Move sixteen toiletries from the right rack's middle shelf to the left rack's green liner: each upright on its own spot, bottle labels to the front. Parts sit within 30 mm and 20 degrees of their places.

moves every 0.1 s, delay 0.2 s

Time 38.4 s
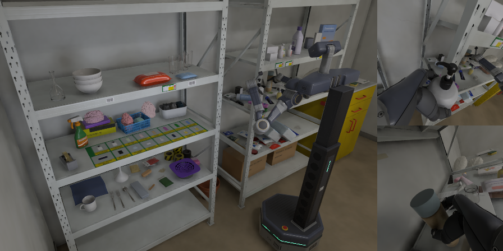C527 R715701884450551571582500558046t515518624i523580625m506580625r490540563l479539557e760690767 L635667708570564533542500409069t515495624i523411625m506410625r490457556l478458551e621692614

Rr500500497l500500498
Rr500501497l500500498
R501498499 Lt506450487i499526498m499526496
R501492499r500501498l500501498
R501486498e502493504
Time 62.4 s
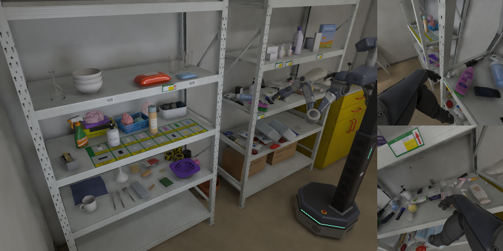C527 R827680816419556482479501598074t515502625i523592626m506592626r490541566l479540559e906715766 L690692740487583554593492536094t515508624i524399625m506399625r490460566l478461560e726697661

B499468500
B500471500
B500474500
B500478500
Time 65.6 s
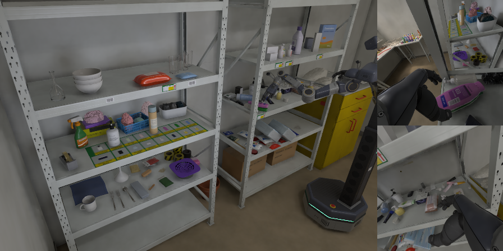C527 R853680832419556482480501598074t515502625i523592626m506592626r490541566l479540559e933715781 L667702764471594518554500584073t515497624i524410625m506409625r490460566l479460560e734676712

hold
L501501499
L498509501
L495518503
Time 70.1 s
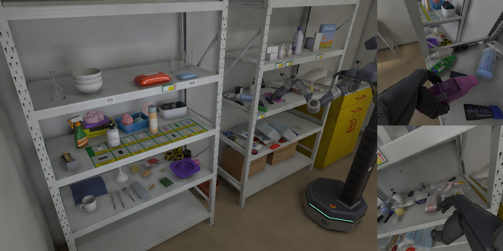C527 R853680832419556482479501598050t515514624i523579626m506580625r490541566l479540559e933715781 L696706778494583555583473549051t515485624i524419626m506419625r490458556l478458551e742693698

L547497512510515498500e517519493
R496500499501498501500 L547496512510514498500e518518495
R488501499502493502500 L547496513510514498500e518518496
R482502499503489504500 L545497513510515498500e519518496
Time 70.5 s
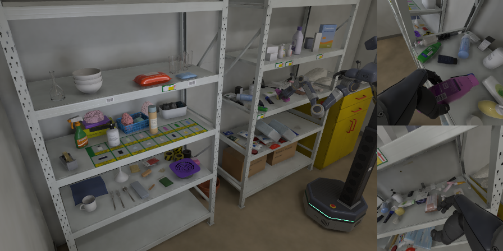C527 R853680832419556482479501598050t515514624i523579626m506580625r490541566l479540559e933715781 L718705784510574567590464525051t515485624i524419626m506419625r490458556l478458551e750702694

R481503499503486506500 L544497512510515498500e520517497
R482503499504485507500 L544497512510514497500e520516498
R484502499505484507500 L544497512510515497500e520515499
R484501500505484507500 L541497511510515498500e519514499
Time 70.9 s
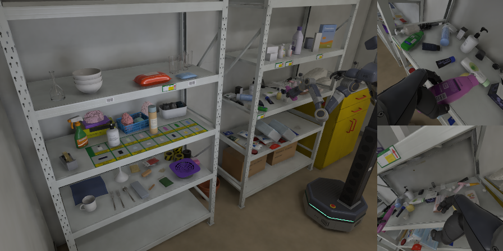C527 R845681831420551469462495592050t515514624i523579626m506580625r490541566l479540559e930716783 L739704790528562573592460499051t515485624i523419626m506419625r490458556l478458551e759710692

R483501501505484508500 L539497510509515498500e518512500
R480502501505484508500 L537497510508515498500e517510501
R476502502505485507500 L535498510508515497500e515508501
R474502503505485507500 L534499510508516497500e513507501
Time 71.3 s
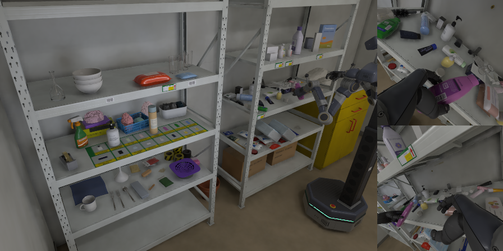C527 R837681831424545453441483579050t515514624i523579626m506580625r490541566l479540559e927716788 L758702795547550572587459472051t515485624i523419626m506419625r490458556l478458551e767716692

R473502503505484506500 L532498509508516497500e510506502
R473502502506484506500 L532498509508515497500e508505503
R475502501506484505500 L533498510508515497500e506504504
R479501501505484505500 L535498510508516497500e505503506
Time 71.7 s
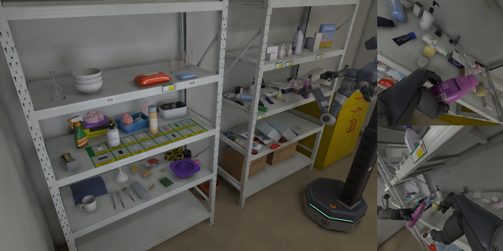C527 R825683833434543439426471560050t515514624i523579626m506580625r490541566l479540559e922713798 L773701800566539564575460448051t515485624i523419626m506419625r490458556l478458551e774719692

R483501499505483505500 L539498511508515496500e505503508
R486502498505483504500 L541497512508514497500
R489502497505483504500 L541497512508512497500
R492501496505483504500 L537498510506509498500
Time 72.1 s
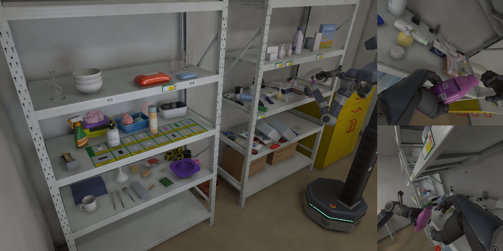C527 R817684833448544427415461536050t515514624i523579626m506580625r490541566l479540559e914707810 L790700805581528551558464427051t515485624i523419625m506419625r490458556l478458551e777721695

R493501496505483504500 L530498507504507499500
R494501495505483503500 L519498504503504499500
R494501494505483503500
R493502493505483504500 L501499498
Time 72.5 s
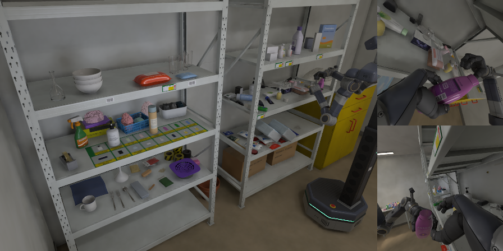C527 R813685831466547418412454510050t515514624i523579626m506580625r490541566l479540559e904700819 L805699809588523541547469417051t515485624i523419625m506419625r490458556l478458551e779723699

R492503491505484504500 L500499498500500500500
R492503491504485504500
R492503491503487503500
R495502493502492502500e485489505
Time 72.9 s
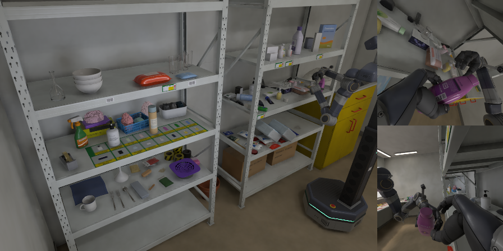C527 R811686829485552416415449484050t515514624i523579626m506580625r490541566l479540559e893693825 L806699810588522541546469417051t515485624i523419625m506419625r490458556l478458551e779723699

R499501496501497501500
R501500498
hold
hold
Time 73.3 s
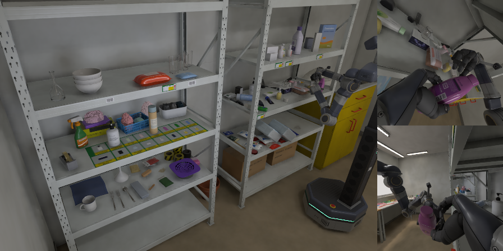C527 R809687827492554416419447474050t515514624i523579626m506580625r490541566l479540559e887689827 L806699810588522541546469417051t515485624i523419625m506419625r490458556l478458551e779723699

R500506491500499501500
R500512482
R500514478
R500513478 L501499498
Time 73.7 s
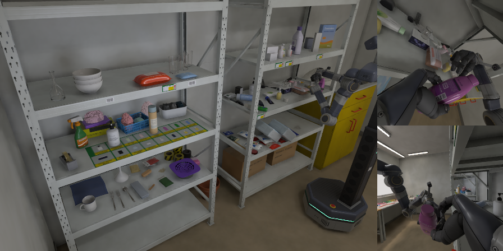C527 R809689824493553416420447473050t515514624i523579626m506580625r490541566l479540559e887690826 L806699810588522541546469417051t515485624i523419625m506419625r490458556l478458551e779723699

R500511480499499500500
R500509483
R500507487500500500500
R500505491
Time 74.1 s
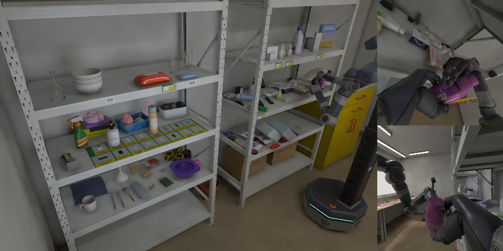C527 R808695816493553415420446473050t515514624i523579626m506580625r490541566l479540559e890698822 L806699809588522541546469417051t515485624i523419625m506419625r490458556l478458551e780723699

R500502495
hold
hold
Rt500505500i500495499m500495500
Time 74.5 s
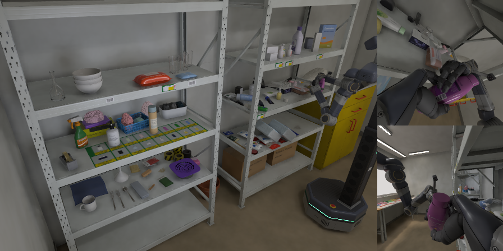C527 R808697813493553415420447473050t515514624i523579626m506580625r490541566l479540559e891701819 L806699809588522541546469417051t515485624i523419625m506419625r490458556l478458551e779723699

hold
Rt500505500i500495500
Rt500504500i500496500m500496500
Rt500504500i500496500m500496500
Rt500504500i500496500m500496500
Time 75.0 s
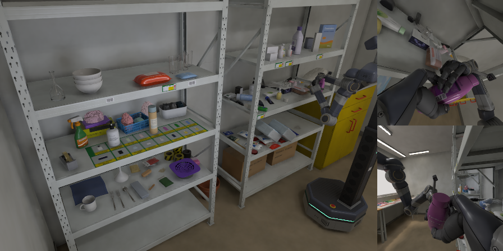C527 R808697813493553415420447473040t515519624i523574625m506575625r490541566l479540559e890700819 L806699809588522541546469417051t515485624i523419625m506419625r490458556l478458551e779723699

Rt500504500i500496500m500496500
Rt500504500i500499500m500496500
Rt500499500i500501500m500496500
Rt501508498i500496499m500497499
Rt502518495i499491498m500493497r500500497l500500498
